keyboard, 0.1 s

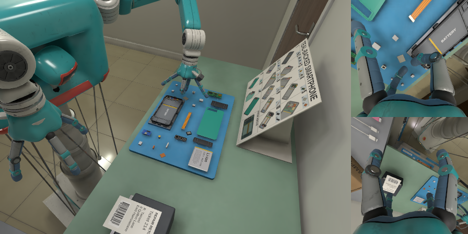R -230 368 256, 0 100 0, 59 0 81, 126, tips 0 -73 123, 72 0 123, 0 72 123, -72 0 123. L 69 533 685, -7 98 -17, -33 -18 -93, 14, tips 0 13 111, 94 0 110, 0 -15 113, -96 0 109. Camera 592, 4 70 71, 100 -6 0

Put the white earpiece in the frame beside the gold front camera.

L> d12 f4 w14 i2 l1 x1
